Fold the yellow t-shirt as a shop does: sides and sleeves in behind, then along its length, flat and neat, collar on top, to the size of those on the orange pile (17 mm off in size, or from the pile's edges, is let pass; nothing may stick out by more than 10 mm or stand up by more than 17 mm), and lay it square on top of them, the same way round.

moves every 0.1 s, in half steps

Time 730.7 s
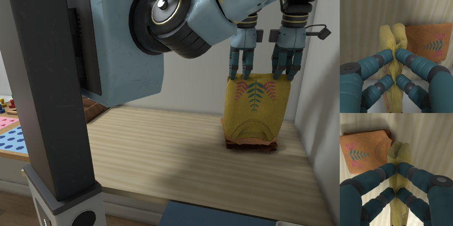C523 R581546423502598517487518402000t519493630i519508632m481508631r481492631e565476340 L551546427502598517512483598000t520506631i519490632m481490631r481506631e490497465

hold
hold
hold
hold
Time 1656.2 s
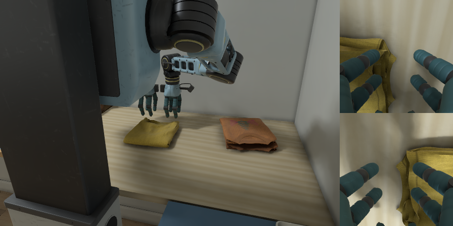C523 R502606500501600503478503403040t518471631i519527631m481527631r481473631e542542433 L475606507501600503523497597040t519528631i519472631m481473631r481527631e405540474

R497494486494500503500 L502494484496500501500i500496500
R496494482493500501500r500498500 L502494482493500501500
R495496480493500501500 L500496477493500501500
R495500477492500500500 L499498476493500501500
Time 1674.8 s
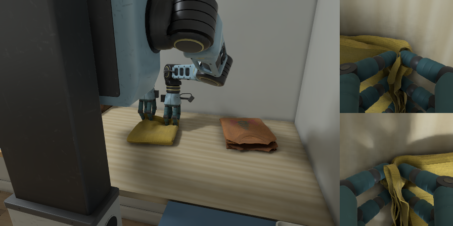C523 R501616492495598480479479405007t518487630i519510628m481511629r481489629e534544435 L474611497497599485522516596000t519510628i519493627m481491628r481508628e408543473

Ri500504502m500503502r500498502
Rt500499501
Rr500498501
Ri500502501r500499500
Rt500503499i500498500m500498499r500503499
R499500496t500512495i500484493m500484493r500517492
Rt500522489i500470482m500470482r500531481
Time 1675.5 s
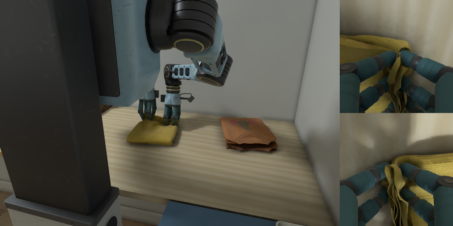C523 R501616492495598480479479405004t518489629i519509629m481510629r481491629e534544435 L474611496497599485522516596000t519510628i519493627m481491628r481508628e408543473

Rt500525484i500464473m500463473r500536472
Rt500524485
R500500497
hold
R500500494
hold
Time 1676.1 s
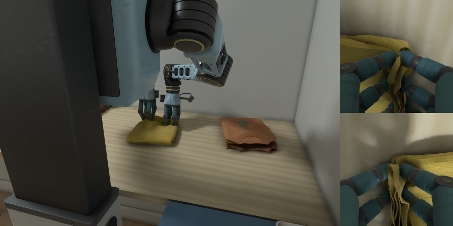C523 R501616492495598480479479404001t518491628i519508628m481509629r481492629e535544435 L474611496497599485522516596000t519510628i519493627m481491628r481508628e408543473

hold
Rr500536473
hold
hold
R500498497
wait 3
R499496496 L499496496
R499492496 L499494496
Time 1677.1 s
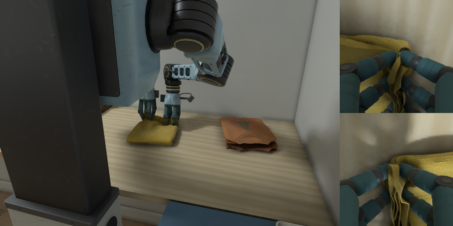C523 R501616492495598480479479404001t518491628i519508628m481509629r481492629e535544435 L474611497497599485522516596000t519510628i519493627m481491628r481508628e408543473

R499488496 L499492496
R499484496 L497490494501500499500
R500480494 L499488493503500500500
R499476493503500500500 L497486491
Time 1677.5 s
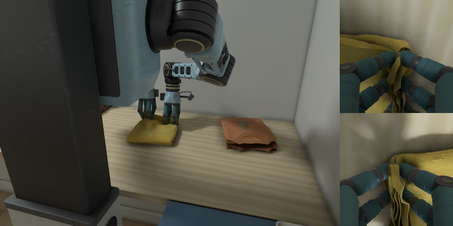C523 R500614491495598480479480404001t518491628i519508628m481509629r481492629e537544435 L474609496497599485522515596000t519510628i519493627m481491628r481508628e406543473

R500474492504500499500 L497484491503502500500
R499472490507500499500 L497482491
R497472489507500499500 L499482490503500500500
R497470489507500499500 L499482490503500500500
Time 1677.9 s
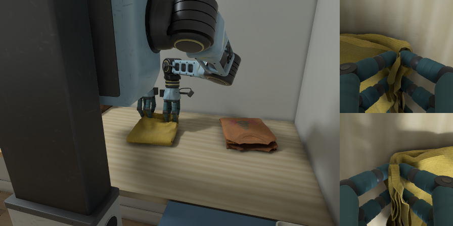C523 R500609490496599484478483404001t518491628i519508628m481509629r481492629e540543433 L474606495497599487522513597000t519510628i519493627m481491628r481508628e405542473

R496472487507500499500e516502490 L499484490504500499500
R497474486507500499500 L497484491
R497480486 L496486493
R499482487504500499500 L497488494
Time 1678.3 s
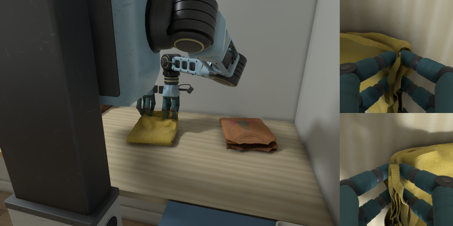C523 R500604488497599488478488403001t518491629i519508628m481509629r481492629e544543431 L473604494497599489522511597000t519510628i519493627m481491628r481508628e403541474

R499486490 L500490494
R497488491503500500500 L500492494501500499500
R499492493
hold
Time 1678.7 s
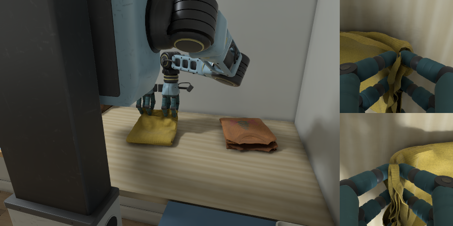C523 R500602487497599490478489403001t518491629i519508628m481509629r481492629e545543430 L474602493498599490522511597000t519510628i519493627m481491628r481508628e402541474

hold
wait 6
R499498499 L499498499
R499492496 L497492494501500501500
R499484490501500499500 L496484490
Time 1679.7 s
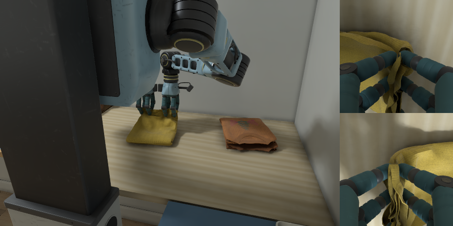C523 R499602487497599489478489403001t518491629i519508628m481509629r481492629e546543430 L473602493498599490522511597000t519510628i519493627m481491628r481508628e402541474

R497478486 L497478486
R497474483 L497474483
R497472483 L497472480501500499500
R497470480503500500500 L496468479
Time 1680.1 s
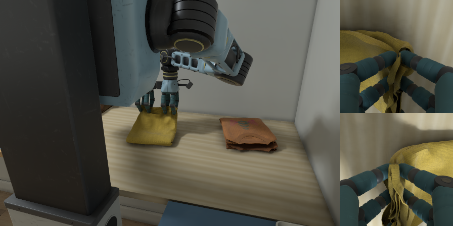C523 R499598485498600490478490403001t518491629i519508628m481509629r481492629e548542430 L473598490498600491522510597000t519510628i519493627m481491628r481508628e401540474

R496466476 L496466476501498499500
R496462473503498500500 L495462474503498500500
R495458469 L493458467
R493454467501498499500 L493454465503498500500
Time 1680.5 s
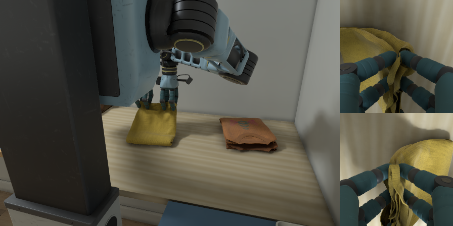C523 R498592480498600492479492403001t518491629i519508628m481509629r481491629e551541428 L472592486498600492521508597000t519510628i519493627m481491628r481508628e398539475

R493452462503498500500 L492452460503498500500
R492452457504498499500 L492452457503498500500
R492452452504498499500e523484492 L492452452503498500500
R491452450504498499500e526474495 L492454449504498499500
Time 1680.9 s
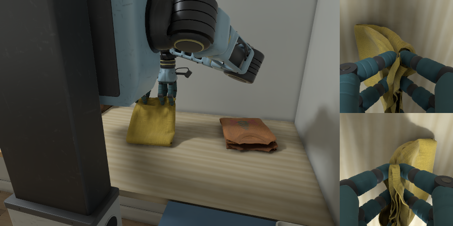C523 R497584474499600495480495402001t518491629i519508628m481509629r481491629e554539426 L471584479499600494520506598000t519510628i519493627m481491628r481508628e396537476

R492454449504498499500e528462497 L491454448504498499500
R492456452504498499500r500536472e527458499 L491456448504500499500e493474510
R492456455e521462499 L492456452506500500500e496460516
R492456460503498500500e518462502 L493456459e498450518
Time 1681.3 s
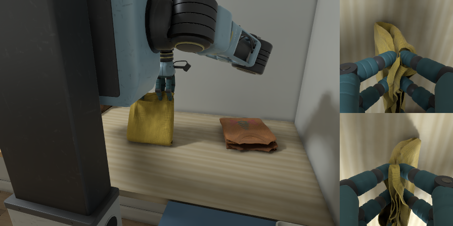C523 R496576466500600498481498402001t518491629i519508628m481509629r481491629e559533425 L469576471500600498519502598000t519510628i519494627m481491628r481508628e394534477

R493456467503498500500e516460502 L495456466503498500500e498448518
R495458472504498499500e513466502 L495456472503498500500e501452516
R496460476504500499500e508472503 L496460476503498500500e504460510
R496462479e507472501 L497464477504498499500e506472509
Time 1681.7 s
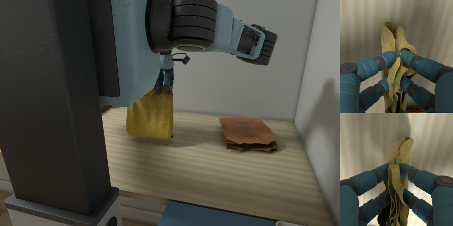C523 R495569461500600500482500402001t518491629i519508628m481509629r481491629e561527426 L468570466500600500518500598000t519510628i519494627m481491628r481508628e394525480

R497466483503500500500e508468503 L497468480e504476504
R497470486503498500500e507470501 L497470483503500500500e503474506
R499474487e504476501 L497472486503500500500e503470506
R499476490503498500500 L497476489e504472504
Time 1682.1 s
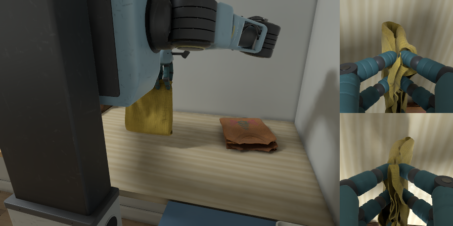C523 R494563458500600503483503402001t518491629i519507628m481509629r481491629e563522426 L468564463500600503518497598000t519510628i519494627m481491628r481508628e395521480

R499484493 L499484493e503480503
hold
hold
hold
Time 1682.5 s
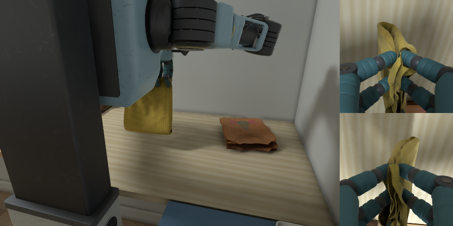C523 R494561458500600503483503402001t518491629i519507628m481509629r481491629e563521426 L468562462500600503517497598000t519510628i519494627m481491628r481508628e395518481

hold
hold
hold
hold
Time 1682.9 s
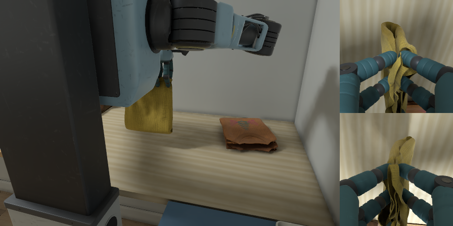C523 R494561458500600503483503402001t518491629i519507628m481509629r481491629e563521426 L468562462500600503517497598000t519510628i519494627m481491628r481508628e395518481

hold
hold
hold
hold
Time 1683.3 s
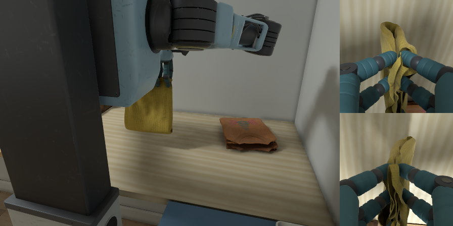C523 R494561458500600503483503402001t518491629i519507628m481509629r481491629e563521426 L468562462500600503517497598000t519510628i519494627m481491628r481508628e395518481

hold
hold
hold
hold
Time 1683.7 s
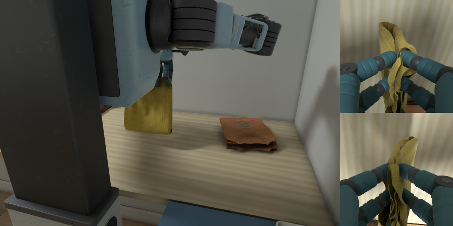C523 R494561458500600503483503402001t518491629i519507628m481509629r481491629e563521426 L468562462500600503517497598000t519510628i519494627m481491628r481508628e395518481

hold
hold
hold
hold
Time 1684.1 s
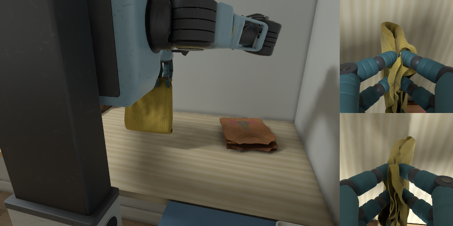C523 R494561458500600503483503402001t518491629i519507628m481509629r481491629e563521426 L468562462500600503517497598000t519510628i519494627m481491628r481508628e395518481

hold
hold
hold
hold
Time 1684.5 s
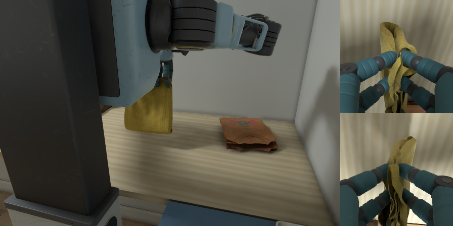C523 R494561458500600503483503402001t518491629i519507628m481509629r481491629e563521426 L468562462500600503517497598000t519510628i519494627m481491628r481508628e395518481

hold
hold
hold
hold
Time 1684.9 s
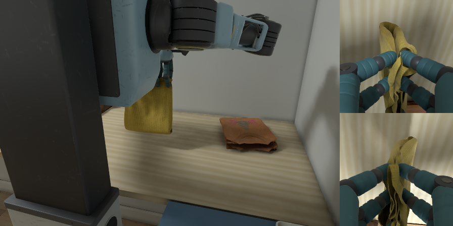C523 R494561458500600503483503402001t518491629i519507628m481509629r481491629e563521426 L468562462500600503517497598000t519510628i519494627m481491628r481508628e395518481

hold
hold
hold
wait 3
R504496504501496499500 L503496500501496499500
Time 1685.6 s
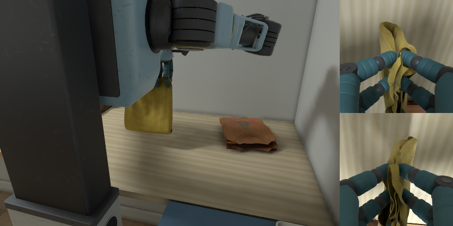C523 R494561458500600503483503402001t518491629i519507628m481509629r481491629e563521426 L468562462500600503517497598000t519510628i519494627m481491628r481508628e395518481

R510494510501494499500 L507494504503492500500
R514490517503490500500 L514490509504490499500
R517490520503488500500 L515490510503488500500
R521488524504486499500 L520488512504486499500
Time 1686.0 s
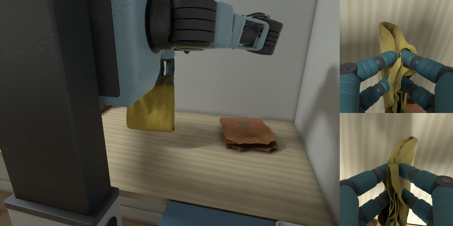C523 R497560460500600504488504401001t519491629i519507628m481509629r481491629e564520425 L470560464501600505512495599000t519510628i519494627m481491628r481508628e397517481

R524488527504486499500 L521488513504484499500
R525486531507482499500 L525486514506482500500e523480503
R528486534507480499500 L527486516506480500500e525464503
R531486540508478500500 L532486519506478500500e533464502
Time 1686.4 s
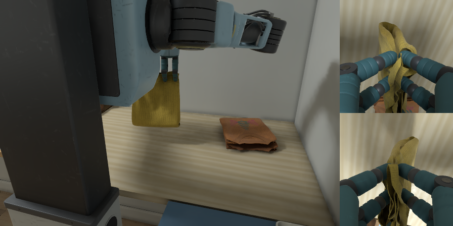C523 R501558466500600507498507400001t519491629i519507628m481508629r481491629e565519424 L474558467500600507502493600000t518510628i519494627m481491628r481508628e401514481

R534486543507476501500 L535486522507476499500
R536486548507474501500 L538486524508474500500
R538486550508472500500 L539486526508472500500
R540488553508472500500 L542488526508472500500
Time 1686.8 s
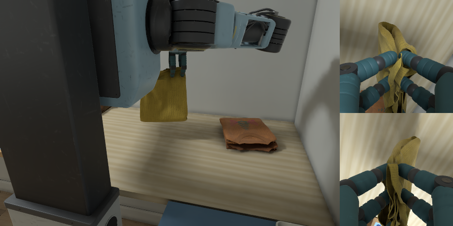C523 R507556474498599511513511402000t519491629i519507628m481508629r481491629e567518422 L481556471498599511487489598000t518510628i519494627m481491628r481508628e408510481

R540490553510470502500 L545490526508472500500
R539492554510470502500 L545492526508470500500
R538494553510470502500 L545494526508470500500
R535494550508472503500 L545496526507472501500
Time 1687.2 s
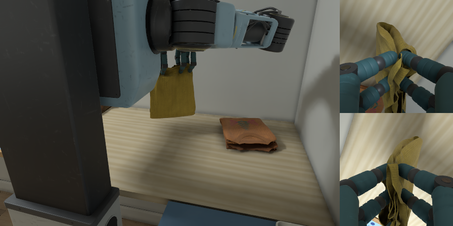C523 R514555483495599515528515405000t519491629i519507628m481508629r481491629e568517421 L488555475495599515472485595000t518510628i519494627m481491628r481508628e417508480

R533494548507474501500 L542496526508474503500
R529496544507476501500 L539496523507476501500
R528496540507478501500 L535496522507476501500
R524496536507480501500 L532496519506480500500
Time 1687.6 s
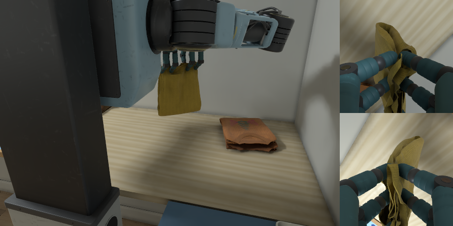C523 R521554492491598517544520412000t519491629i519507628m481508629r481491629e568517421 L497554480491598518456480588000t518510628i519494627m481491628r481508628e426507477

R519496531506482503500 L528496517506482500500
R515498527504484501500 L524498513504484501500
R514498523504486501500 L520498512504486501500
R513498521504486501500 L518498510504488501500
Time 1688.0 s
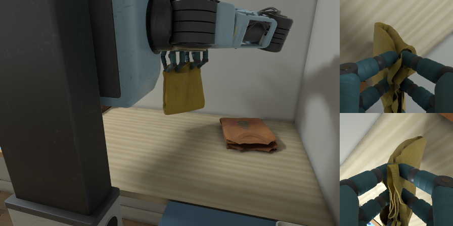C523 R524554498488597519552522418000t519491629i519507628m481508629r481491629e567517422 L502554483487597519448477582000t518510628i519494627m481491628r481508628e432506474

R511498517504488501500 L515498510504490501500
R506498511 L510498507503492500500
hold
hold
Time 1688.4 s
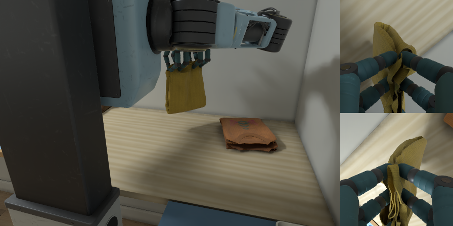C523 R526554500486597519556524421000t519491629i519507628m481508629r481491629e567517422 L504554485486597520444476579000t518510628i519494627m481491628r481508628e435506472

hold
hold
hold
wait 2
R496498499
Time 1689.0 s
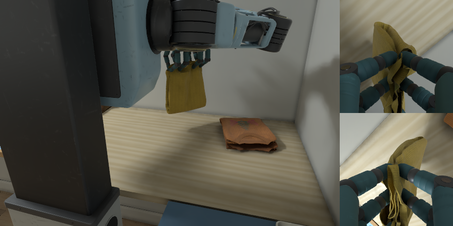C523 R526554500486597520556524421000t519491629i519507628m481508629r481491629e567517422 L504554485486597520444476579000t518510628i519494627m481491628r481508628e435506472

hold
hold
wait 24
Re503472500
Re507444499
